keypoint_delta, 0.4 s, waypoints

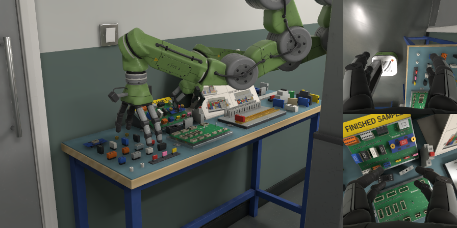R 55 432 1543, -20 85 48, 91 -2 41, 69, tips 18 -43 146, 18 42 146, -18 42 146, -18 -42 146. L -99 382 1063, 0 100 0, -66 0 75, 126, tips 18 74 147, 18 -74 147, -18 -74 147, -18 74 147. Base. Camera 545, 0 29 96, 100 1 0

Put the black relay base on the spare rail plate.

R462547479468491461444494513t500500500i500500500m500500500r500500500 L500500500 B500500500
